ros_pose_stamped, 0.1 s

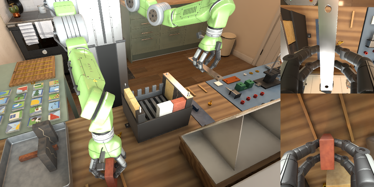R 708 -188 102, 17 -6 -98, -31 -95 0, 20, tips 18 -18 145, 18 18 145, -18 18 145, -18 -18 145. L 483 338 237, 0 -1 -100, 1 100 -1, 26, tips 19 21 145, 18 -21 145, -18 -21 146, -18 21 146. Base. Camera 979 -189 631, -71 29 -64, 39 92 -1
right_pose: {position: {x: 0.7081, y: -0.1884, z: 0.1017}, orientation: {x: 0.983, y: -0.158, z: 0.090, w: 0.014}}
right_gripper: {position: 0.0203}
right_thumb: {thumb_x: 0.0184, thumb_y: -0.0184, thumb_z: 0.1451}
right_index: {index_x: 0.0184, index_y: 0.0180, index_z: 0.1452}
right_middle: {middle_x: -0.0184, middle_y: 0.0181, middle_z: 0.1448}
right_ring: {ring_x: -0.0184, ring_y: -0.0183, ring_z: 0.1451}
left_pose: {position: {x: 0.4833, y: 0.3376, z: 0.2373}, orientation: {x: -0.006, y: -1.000, z: 0.003, w: 0.002}}
left_gripper: {position: 0.0258}
left_thumb: {thumb_x: 0.0190, thumb_y: 0.0208, thumb_z: 0.1455}
left_index: {index_x: 0.0184, index_y: -0.0210, index_z: 0.1454}
left_middle: {middle_x: -0.0184, middle_y: -0.0207, middle_z: 0.1457}
left_ring: {ring_x: -0.0184, ring_y: 0.0210, ring_z: 0.1456}
base: {forward: 0.0000, left: 0.0000, turn_left: 0.000}

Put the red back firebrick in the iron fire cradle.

right_pose: {position: {x: 0.7068, y: -0.1888, z: 0.1041}, orientation: {x: 0.983, y: -0.158, z: 0.090, w: 0.014}}
right_gripper: {position: 0.0055}
right_thumb: {thumb_x: 0.0186, thumb_y: 0.0067, thumb_z: 0.1330}
right_index: {index_x: 0.0184, index_y: -0.0180, index_z: 0.1252}
right_middle: {middle_x: -0.0184, middle_y: -0.0169, middle_z: 0.1258}
right_ring: {ring_x: -0.0184, ring_y: 0.0177, ring_z: 0.1250}
left_pose: {position: {x: 0.4831, y: 0.3375, z: 0.2386}, orientation: {x: -0.006, y: -1.000, z: 0.003, w: 0.001}}
left_gripper: {position: 0.0102}
left_thumb: {thumb_x: 0.0191, thumb_y: 0.0008, thumb_z: 0.1375}
left_index: {index_x: 0.0174, index_y: 0.0081, index_z: 0.1314}
left_middle: {middle_x: -0.0194, middle_y: 0.0082, middle_z: 0.1328}
left_ring: {ring_x: -0.0194, ring_y: -0.0080, ring_z: 0.1317}
